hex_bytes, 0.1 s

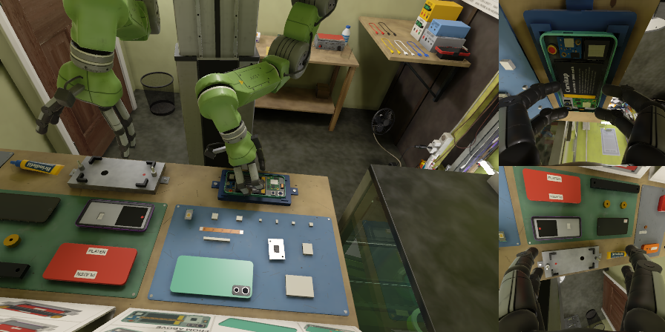R -290 347 407, -32 94 -11, -95 -31 5, 126, tips 18 -74 147, 18 74 147, -18 74 147, -18 -74 147. L 55 520 468, 41 91 -7, 7 4 100, 56, tips 18 35 133, 18 -38 138, -18 -27 128, -18 27 128. Base. Camera 550, 5 71 70, 100 -7 0

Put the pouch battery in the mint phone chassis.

8008008008008008000008008008008008008008008008008008008007EB7FB7D28008008005CA800800800800800800800800800800800800800800800
